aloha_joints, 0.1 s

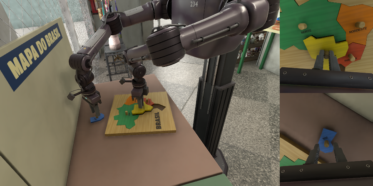R joints 82 21 -109 60 -67 4 114, 576 -166 867, -1 0 -100, 30 -95 0, 36. L joints 80 -6 -111 88 -70 -9 137, 342 -90 867, 0 0 -100, -72 -69 0, 12. Torso joints 809. Base. Camera 614 534 1382, -34 -77 -54, -89 45 -9
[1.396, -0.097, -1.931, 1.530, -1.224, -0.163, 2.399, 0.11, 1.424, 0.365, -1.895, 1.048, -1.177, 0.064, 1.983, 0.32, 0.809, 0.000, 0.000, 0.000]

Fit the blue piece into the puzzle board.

[1.382, -0.099, -1.943, 1.518, -1.209, -0.174, 2.388, 0.00, 1.397, 0.351, -1.899, 1.015, -1.157, 0.060, 1.972, 0.32, 0.809, 0.000, 0.000, 0.000]
